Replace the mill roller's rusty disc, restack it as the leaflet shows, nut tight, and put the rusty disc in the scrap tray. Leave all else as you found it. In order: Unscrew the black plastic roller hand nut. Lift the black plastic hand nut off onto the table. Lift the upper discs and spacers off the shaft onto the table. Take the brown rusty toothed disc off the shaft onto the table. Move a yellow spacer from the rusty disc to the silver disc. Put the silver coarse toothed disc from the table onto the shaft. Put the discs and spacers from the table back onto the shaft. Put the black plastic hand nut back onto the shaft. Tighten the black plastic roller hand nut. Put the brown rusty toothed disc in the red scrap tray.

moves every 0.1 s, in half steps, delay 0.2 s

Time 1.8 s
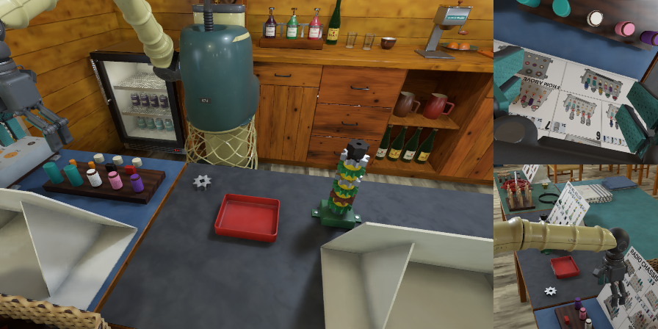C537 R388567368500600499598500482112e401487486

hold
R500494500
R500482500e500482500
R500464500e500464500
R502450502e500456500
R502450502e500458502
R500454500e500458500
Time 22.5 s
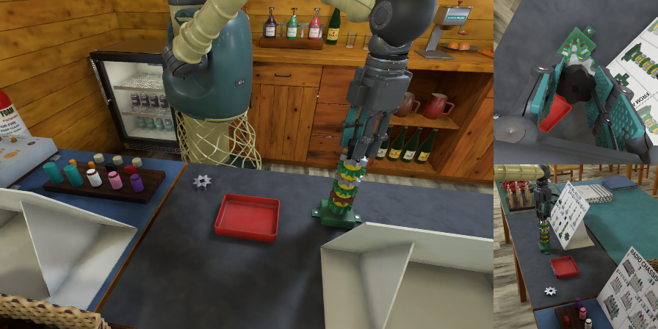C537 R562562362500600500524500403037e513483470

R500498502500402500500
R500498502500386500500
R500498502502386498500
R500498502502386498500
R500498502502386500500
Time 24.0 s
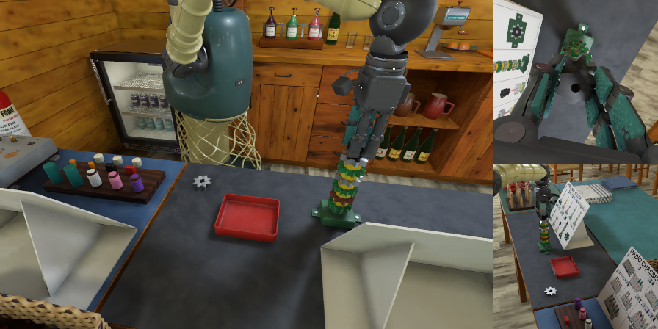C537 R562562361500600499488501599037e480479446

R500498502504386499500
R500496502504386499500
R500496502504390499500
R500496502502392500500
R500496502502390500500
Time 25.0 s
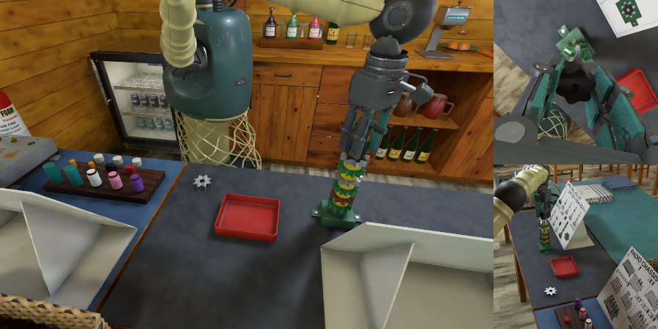C537 R561563361500600499421500439037e464490430

R500496502500496500500
hold
R500496502500500500519
hold
hold
hold
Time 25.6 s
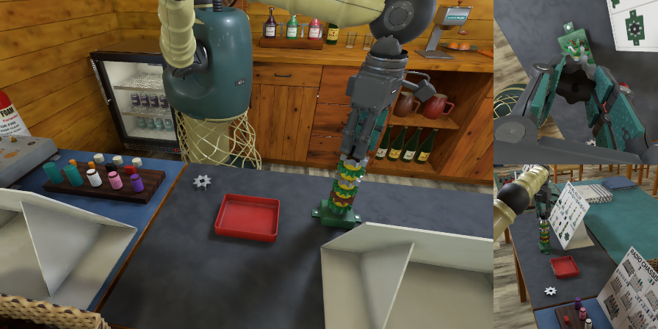C537 R561562361500600499428500431045e463491430

R502502500500506502500
R500500502500542502500
R500500502500584500500
R500498502500604500500
R500498502500608500500
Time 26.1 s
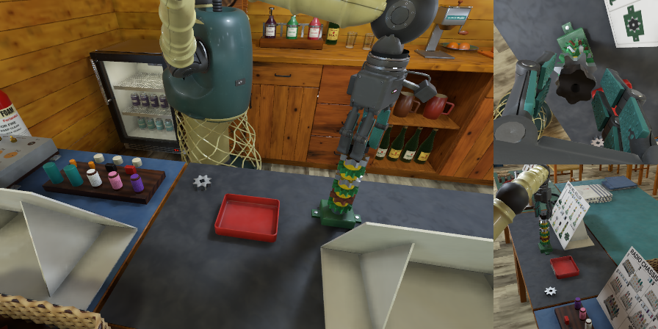C537 R562562361500600500414499449056e465489432

R500500502500610500500
R500500502500610500500
R500498500500610502500e526482524
R502500500498612502500
R500500500498614502500
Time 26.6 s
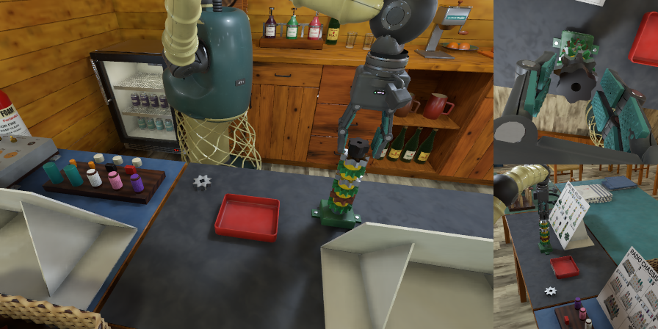C537 R561562362500600500412500548056e472483439

R500498502500614500500
R500496502500612500500
R500500502500616502500
R500502502498614502500
R500500502498614502500
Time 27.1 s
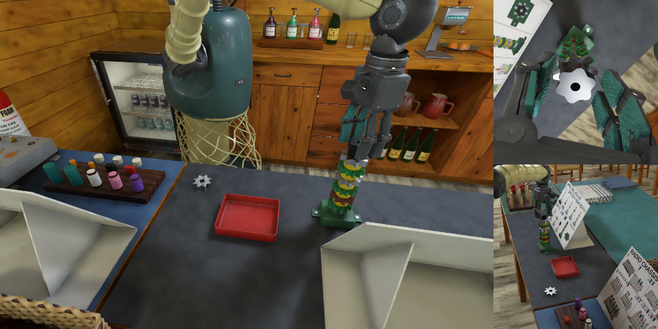C537 R561562362500600500501500600056e482478448

R500498500500614500500
R500498500500614500500
R500500500500616502500
R500500502498614502500
R500500500498612502500
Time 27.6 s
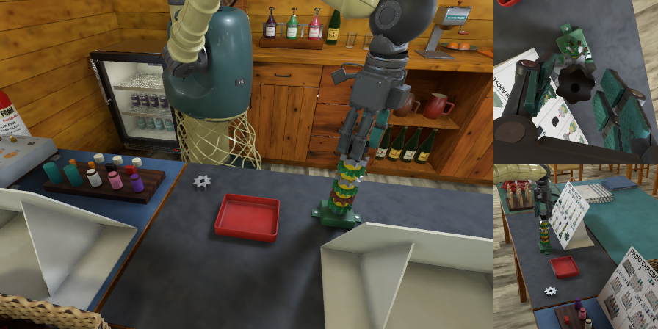C537 R561562362500600500589500545056e494477457

R500500500500614500500
R500500500500614500500
R500500502500616502500
R500498502500616502500
R500500500498612500460
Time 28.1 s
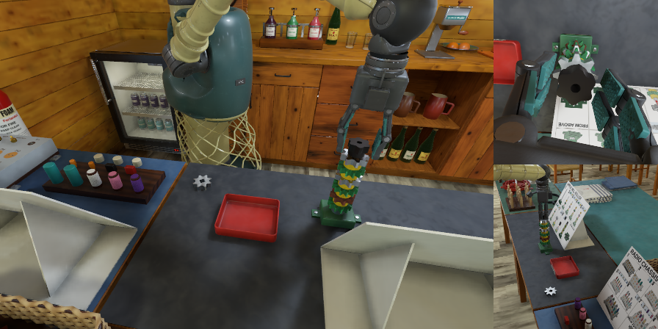C537 R562562362500600500581500441056e506480466

R498500500498584500460
R500500500500538500460
R500498502500508502462
hold
R500498502502468500500
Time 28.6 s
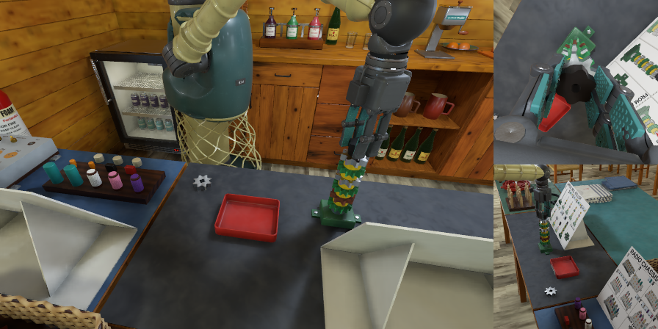C537 R562562362500600499523499403037e513483470

R498498502502422500500
R498498502502392500500
R500498502502386500500
R500498502502384500500
R500498502502384500500
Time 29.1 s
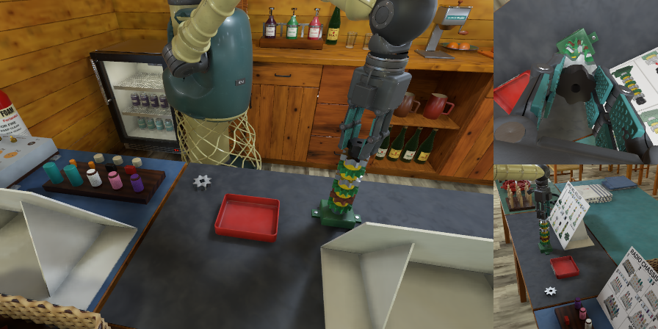C537 R562562362500600499574499433037e505479465

R500498502502384500500
R500498502502384500500
R500498502502384500500
R500498502502386500500
R500498502502386500500
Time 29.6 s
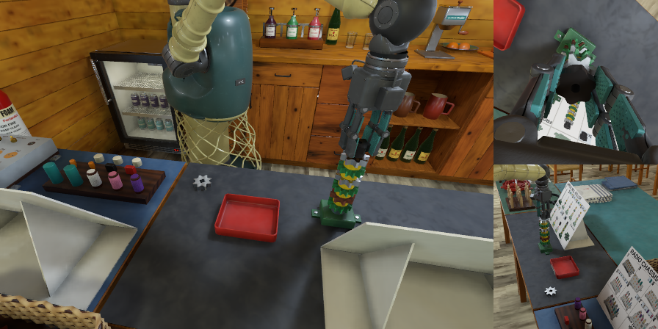C537 R562562362500600499594500535037e492477457

R500498502502384500500
R500498502502384500500
R500498502502384500500
R500498502502386500500
R500498502502386500500
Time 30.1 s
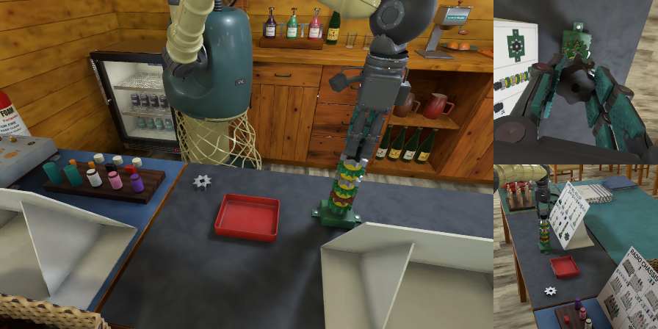C537 R561562361500600499512501599037e481478447

R500498502502386500500
R500496502502386500500
R500496502502388500500
R500496502502390500500
R500496502502390500500
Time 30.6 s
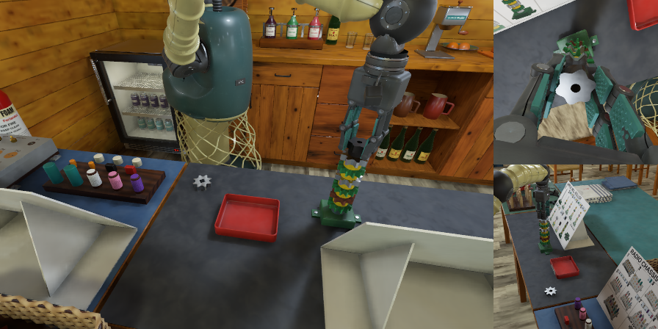C537 R561562361500600499418501557037e471483438

R500496502502392500500
R500496502502392500500
R500496502502390500500
R500496502500408500500
R500496502500452500500
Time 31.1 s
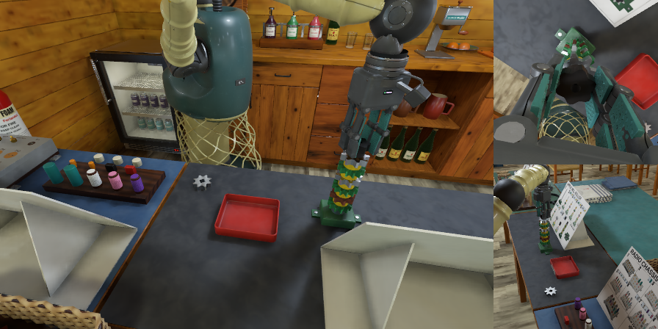C537 R561562361500600499409500457037e464490431

hold
R500496502500498500500
hold
hold
R500496502500500500519
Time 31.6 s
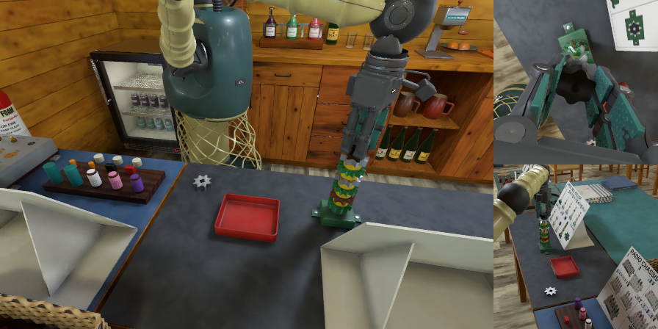C537 R561562361500600499428500431037e463491430

hold
hold
hold
R500502502500518502500
R500500502500560502500
R500498502500594500500
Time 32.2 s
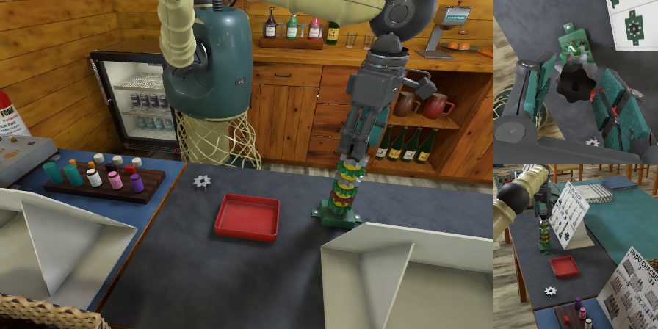C537 R561562361500600499427500432056e463490430

R500498502500608500500
R500500502500608500500
R500500500500608500500
R500498500500610500500
R500498502498610502500
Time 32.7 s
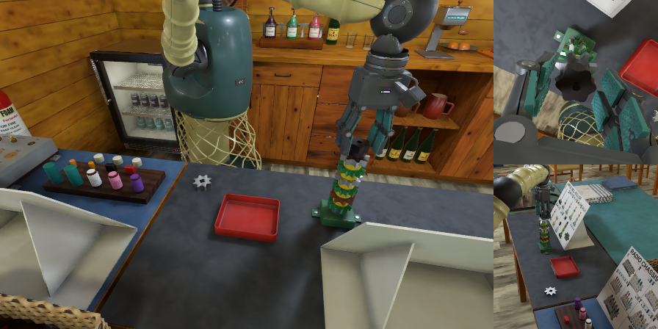C537 R562562362500600500401500516056e470484437

R500500502498614502500e531484530
R502500502500616502500
R500498500500614500500
R500498500498612500500
R500498502498614502500
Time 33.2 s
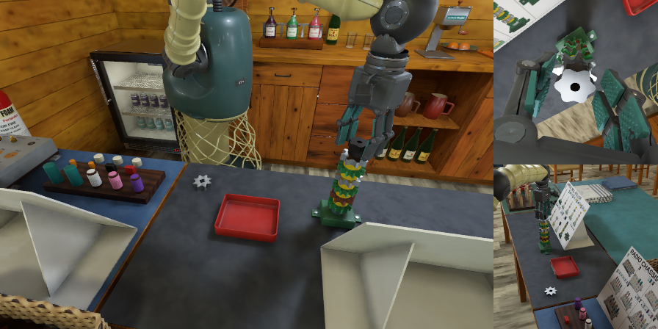C537 R562562362500600500467500595056e478480445

R500500502500614502500
R500500500500614500500
R500500500500614500500
R500498502500614502500
R500500502500614502500
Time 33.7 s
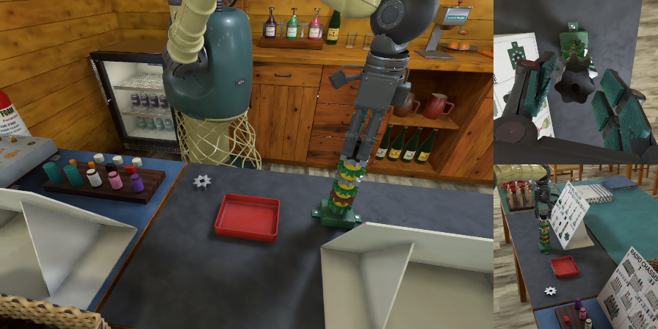C537 R562562362500600500569500573056e490477454

R500500500498614502500
R500500500498614502500
R500500502500614500500
R500500500500614500500
R500500500500614502500
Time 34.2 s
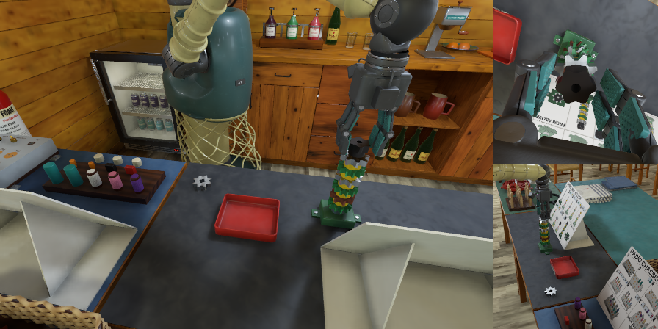C537 R562562362500600500596500473056e502479463

R500500500498614502500
R500500500498606502460
R500498502500566500460
R500500500500522500460
R498500500500502500460
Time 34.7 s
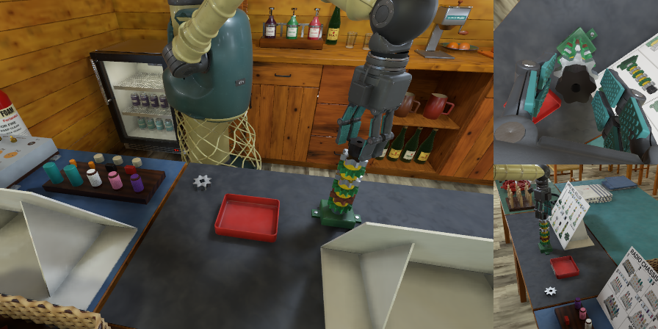C537 R562562362500600500528500404051e512483469

R498500502500500500490
R498500502500500500490
R498500502500490500490
R498500502500450500500
R498500502500406500500
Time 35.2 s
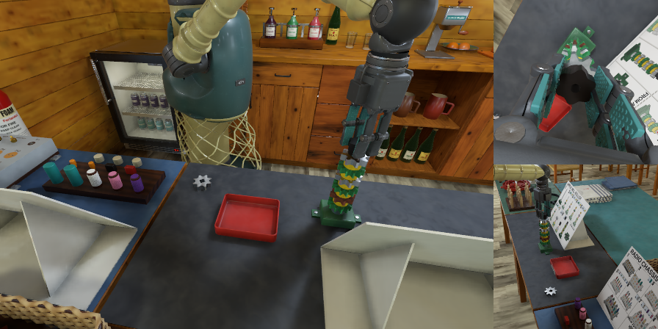C537 R562562362500600500524500403037e512483469

R498498500500388500500
R498498500500384500500
R498498500500382500500
R500498500502384500500
R500498500502384498500
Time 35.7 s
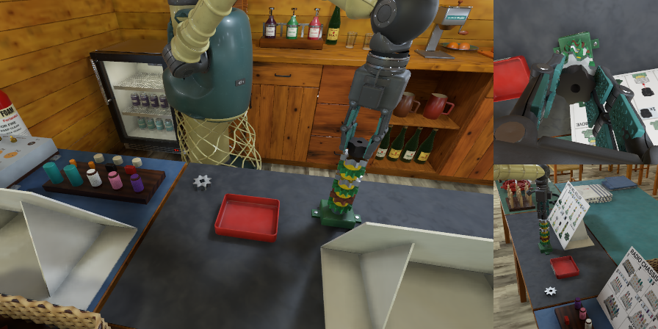C537 R562562362500600499591500458037e501479463

R500498500502384498500
R500496500502384500500
R500496502502384498500
R500496502502386498500
R502496502502386500500
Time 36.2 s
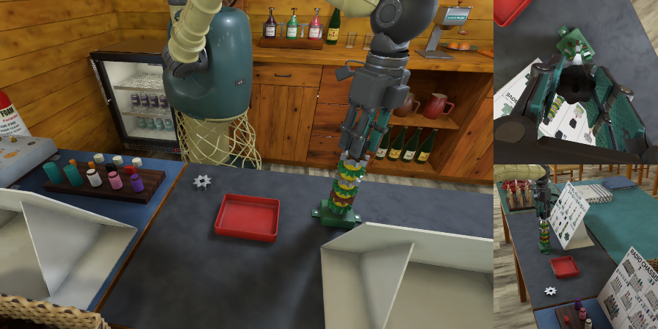C537 R561562362499600499578501562037e489477454

R502496502502386500500
R502494502502386500500
R502494502504386499500
R502494502504386499500
R503494504504386499500
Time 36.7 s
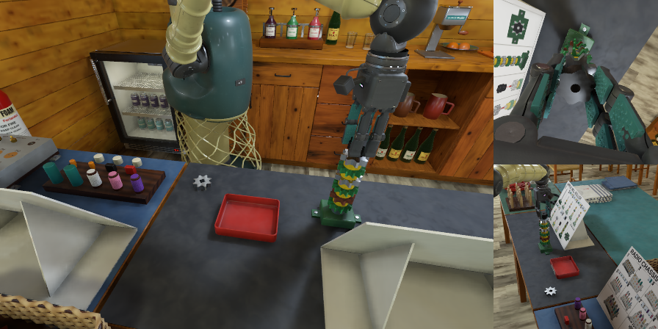C537 R561562361499600499482501598037e478480445

R503492504504386499500
R503492504504388499500
R501492504502390500500
R501492504502392500500
R501492504502390500500
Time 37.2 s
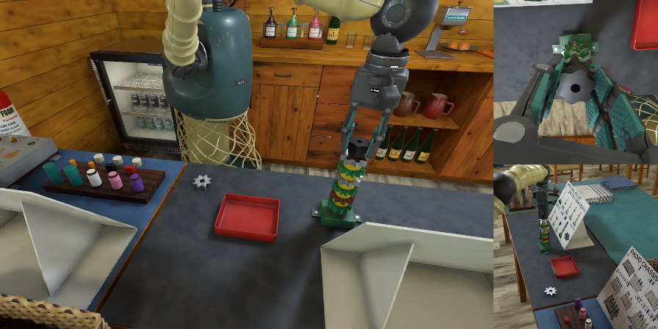C537 R561562361500600499405500531037e469485436

R501490504502390500500
R501490504502392500500
R498490502502426500500
R498498500502468500500
hold
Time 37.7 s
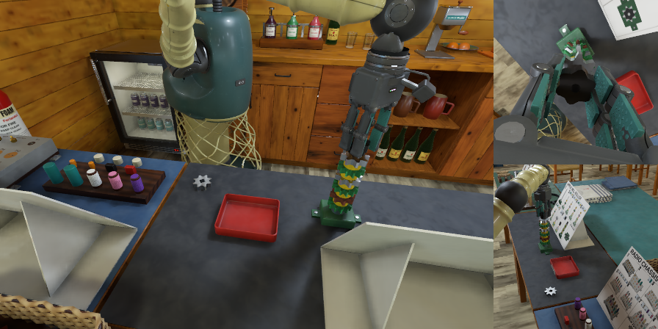C537 R561560361500600499423500436037e463491430

R498502502500500502500
R498498502
R500480502
R498456502
R493444509
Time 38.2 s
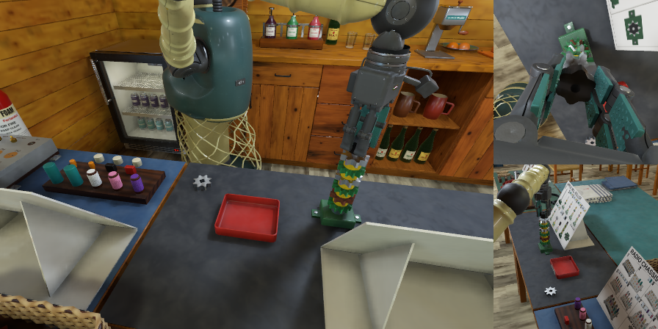C537 R561560361500600500428500431037e463491430

R485446520
R467468539500498500500
R450490558500496500500
R443516563500494500500
R448542556502494500500
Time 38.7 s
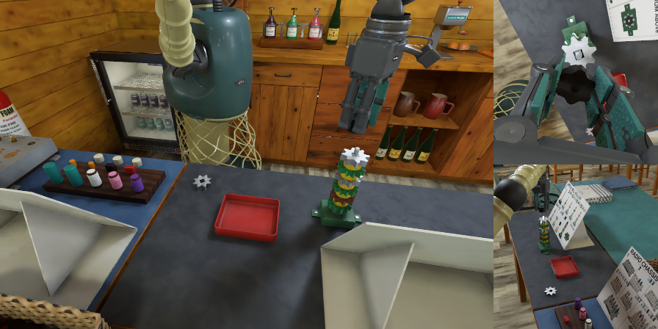C537 R556549367500600499428500430037e453482434

R462572542502492500500
R474592528502492500500
R481604519502492500500e478528475
R482604515500492500500e484532472
R484602515500492500500
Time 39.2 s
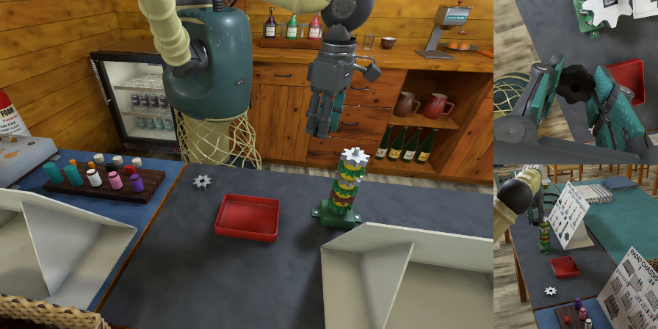C537 R545567379500600500433500425037e440483432

R486604516500492500500
R489604518500492500500
R489604518500492500500
R490592514500492498500
R491576509
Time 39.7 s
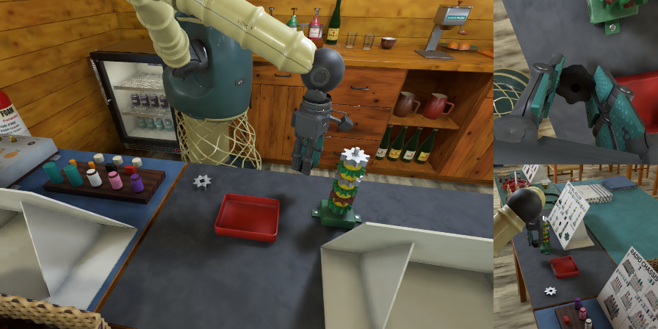C537 R541596383500600500439500421037e440491426

R495556507500498500500
R498538502500498500523
R500518502
hold
R500500502
